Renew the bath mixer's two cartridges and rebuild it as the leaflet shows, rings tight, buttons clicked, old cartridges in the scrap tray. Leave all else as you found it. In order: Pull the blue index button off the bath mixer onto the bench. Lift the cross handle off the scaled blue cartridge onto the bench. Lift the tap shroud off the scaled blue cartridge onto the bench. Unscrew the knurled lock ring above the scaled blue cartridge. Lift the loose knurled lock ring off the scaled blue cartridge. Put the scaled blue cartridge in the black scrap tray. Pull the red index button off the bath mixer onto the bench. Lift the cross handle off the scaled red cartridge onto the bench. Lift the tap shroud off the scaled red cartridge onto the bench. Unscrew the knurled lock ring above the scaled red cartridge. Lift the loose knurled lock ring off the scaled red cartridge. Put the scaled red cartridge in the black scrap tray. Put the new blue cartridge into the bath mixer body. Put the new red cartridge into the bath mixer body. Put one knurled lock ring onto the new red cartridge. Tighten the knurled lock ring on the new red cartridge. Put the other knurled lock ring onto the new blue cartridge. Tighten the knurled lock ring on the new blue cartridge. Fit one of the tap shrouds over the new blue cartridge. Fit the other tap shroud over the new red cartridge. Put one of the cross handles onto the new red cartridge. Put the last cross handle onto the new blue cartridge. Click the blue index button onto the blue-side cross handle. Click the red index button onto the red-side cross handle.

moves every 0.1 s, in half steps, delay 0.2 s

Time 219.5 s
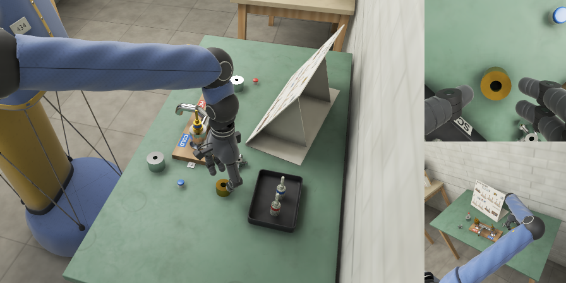C547 R499707412500600500453500588051t500463676i515537678m485536679e404581376

hold
R500496503
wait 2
R498500501
R497510500
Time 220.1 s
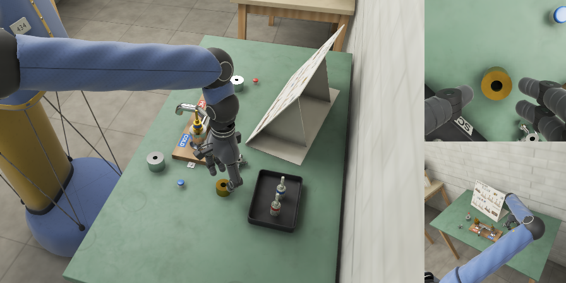C547 R499707412500600500453500588051t500463676i515537678m485536679e404581376

R497522500
R498532501e507540492
R498536501e506550488
R498532501e505542491
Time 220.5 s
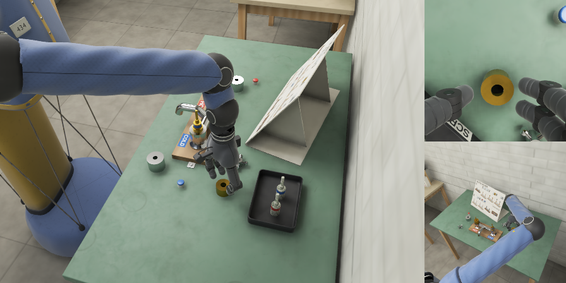C547 R499712411499600500453500588051t500463676i515537678m485536679e404585375

R497520502
R498508504
hold
hold
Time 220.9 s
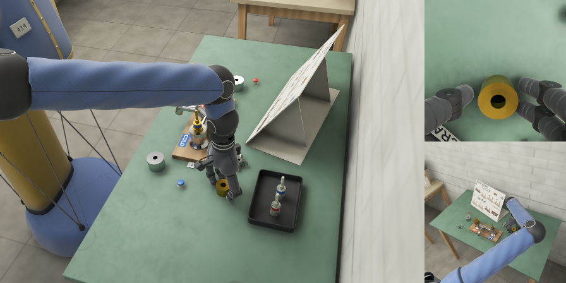C547 R499718411499600500453500588051t500463676i515537678m485536679e405591374

hold
Rt500504500i500496500m500495499
Rt500512500i500488500m500488499
Rt500508500i500493500m500493500
Rt500506498i500495499m500494499
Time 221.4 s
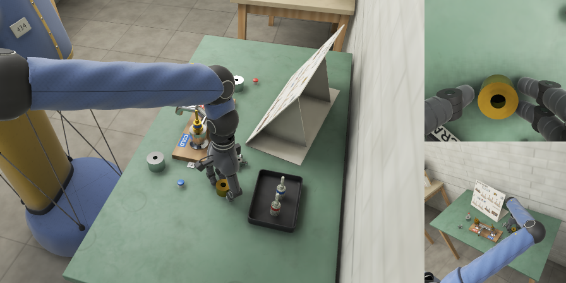C547 R499718411500600500453500588042t500467677i515532678m485532678e405591374

Rt500514495i500490497m500489497
Rt500523491i500482494m500482494
R497494502t500524491i500481494m500481494
R497480502499494498500t500525490i500479493m500479493
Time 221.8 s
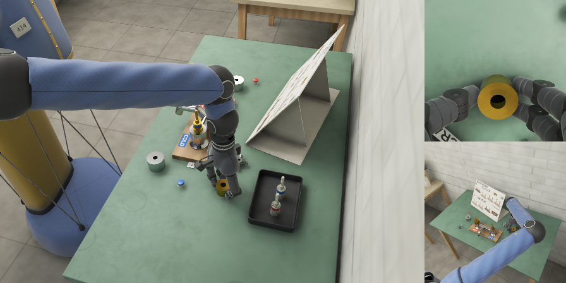C547 R499718411500600500453500588033t500472675i515529678m485528678e405591374

R498462504499482498500
R494448512500456500500
R489442522500428500500
R488438530500414500500e497446518
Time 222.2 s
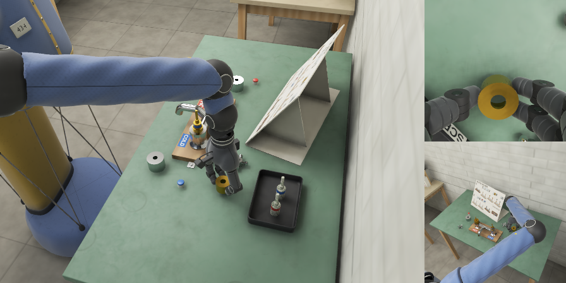C547 R498711412500600500438500578032t500473675i515528678m485527677e404586374

R486438537498410501500e499442524
R482440542498408501500e499448524
R481444543498406501500e497450522
R479446545501406502500e496450524
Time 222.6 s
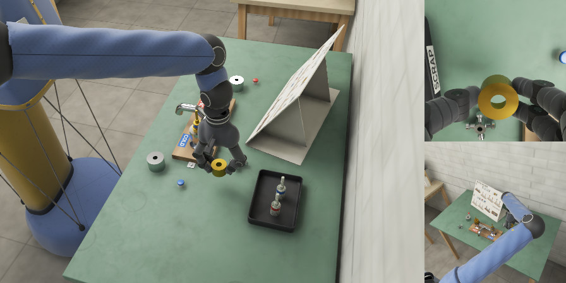C547 R495698419501600500402501521032t500473675i515528678m485527677e402573378

R481448546501408502500e496458521
R480450549498408501500e497482510
R479450550498408501500
R477454549500408500500
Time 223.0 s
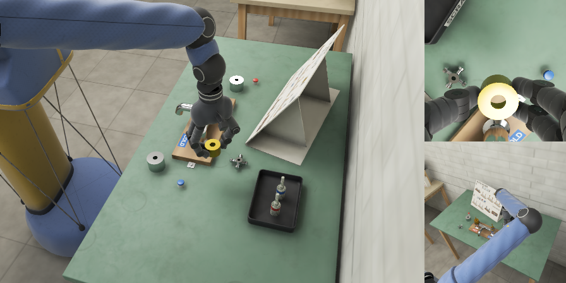C547 R491687429500600500413500451032t500473675i515528678m485527677e400564382

R477452551500406500500
R476454553500406503500e502482512
R477454554500408503500e502486512
R477462554500408500500e499472521
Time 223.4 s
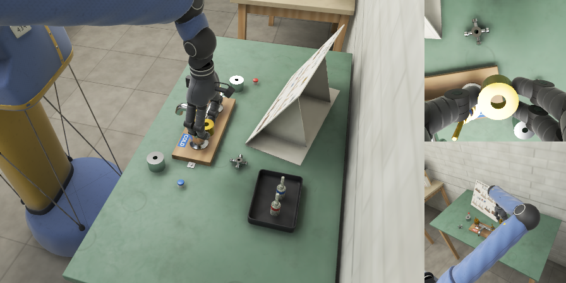C547 R486677440500600500467500406032t500473675i515528678m485527677e398556385

R476462557500408500500e497462528
R475468558500412500500e501464530
R478480553500422500500
R485500535501450502500
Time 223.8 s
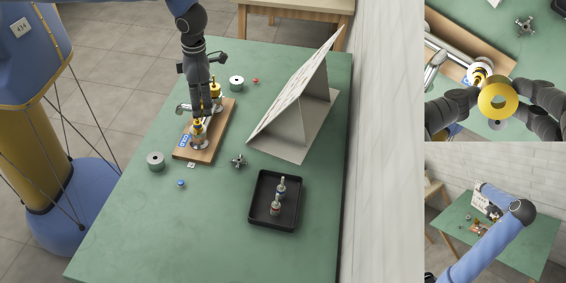C547 R481670452501600500535499406032t500473675i515528678m485527677e397548391

R491518517501480502500
R497516505501494502500
hold
hold
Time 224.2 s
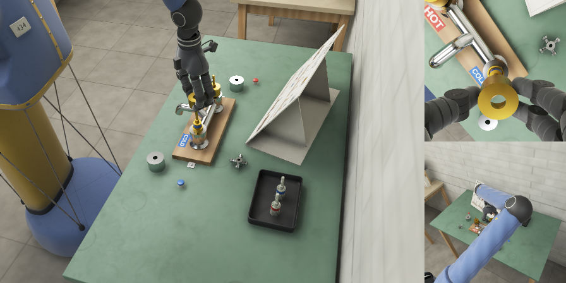C547 R480673456500600500557500418032t500473675i515528678m485527677e399547393

hold
hold
R497512502
R495528504
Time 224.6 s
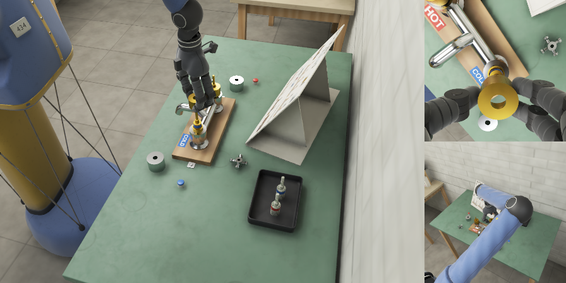C547 R479672457500600500557500418032t500473675i515528678m485527677e399547393

R497546502
R497556502
R497560502e523534497
R500554503499500498500
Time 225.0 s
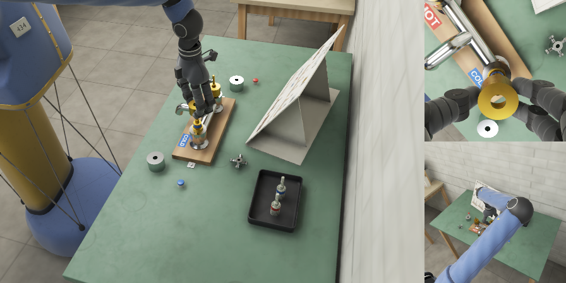C547 R479683457499600500557501418032t500473675i515528678m485527677e402553392

R498540504
R497526502
R497518502
R497514502500508500500t500524491m500479493
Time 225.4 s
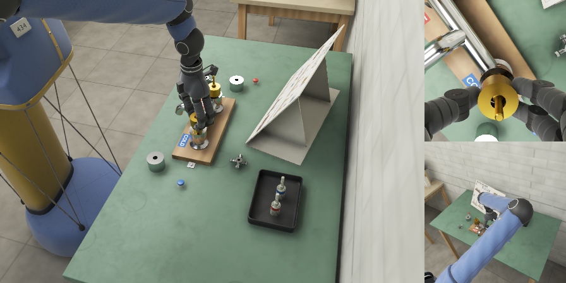C547 R479693457500600500557500418032t500473675i515528678m485527677e406558392

R500506503500540500500e507548474
R500502503502576499500
R500502503502592499500
R500502503500594500500
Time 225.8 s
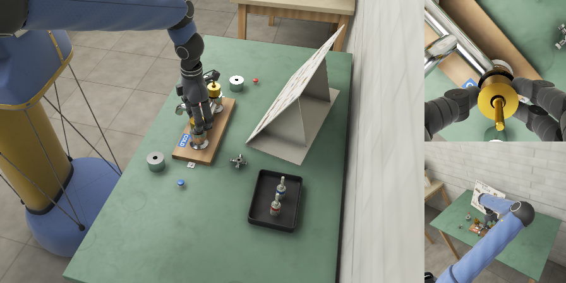C547 R479695457500600500530500404032t500473676i515528677m485527677e407565388

R500502503501594502500
R501502502501596502500e504530486
R500500500500594500500
R498502501500592500500e502512496
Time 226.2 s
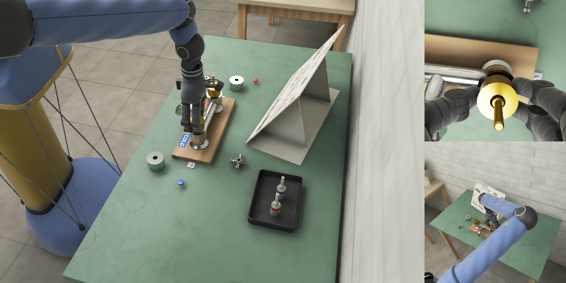C547 R480695457500600500459500409032t500472676i515528677m485527677e408570385

R500502500502590499500
R500500500502590499500e501518492
R499500498500592500500
R497502500500594500500
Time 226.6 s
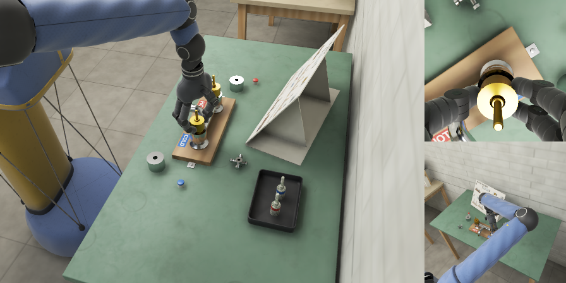C547 R480695457500600500410500456032t500472676i515528677m485527677e408573384

R497500500500594500500e500524487
R497500500500594500500
R497502500500596500500
R496500498500596500500e500524487
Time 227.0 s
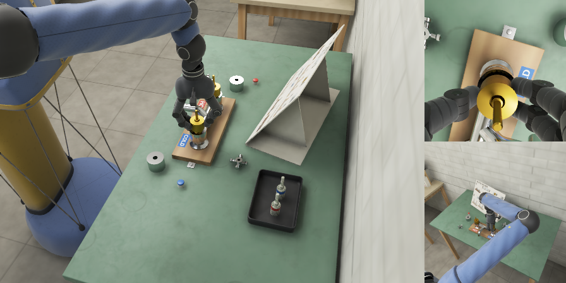C547 R480695456500600500403500525032t500472676i515527677m485527677e408577382

R494500499500594500500
R494500499500594500500e500522490
R494500499500596500500
R493500501500596500500e501522492
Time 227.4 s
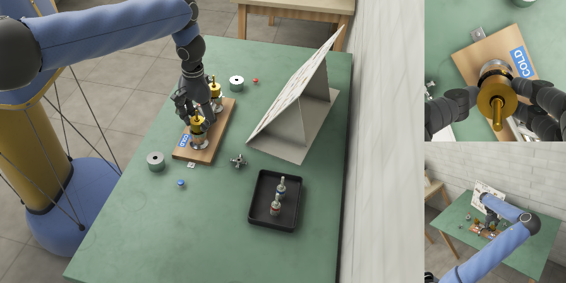C547 R480695456500600500444500583032t500472676i515527677m485527677e408581380

R493500501500594500500
R494500502500594500500
R494500502501594502500e502520496
R494500502501592502500
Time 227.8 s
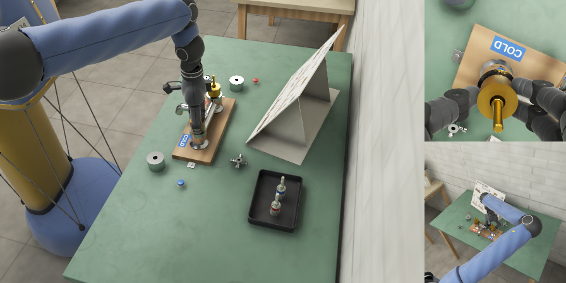C547 R480695456501600500513500599032t500472676i515527677m485527677e408586378

R492500503500590500500e502510499
R494500502500588500500e501500502
R495500504500586500500
R494500505501586502500e503506500
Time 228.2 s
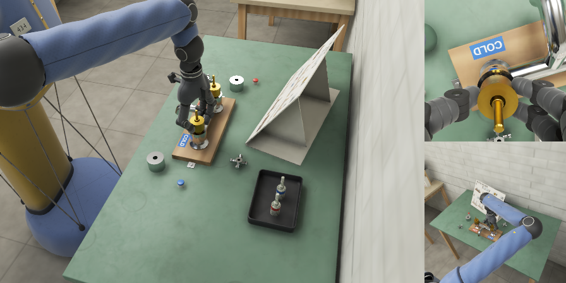C547 R479695456501600500573500568032t500472676i515528677m485527677e408586378

R495500504501588502500e499484506
R495500504500588500500
R497500505500574500500e502508499
R495500504500538500500
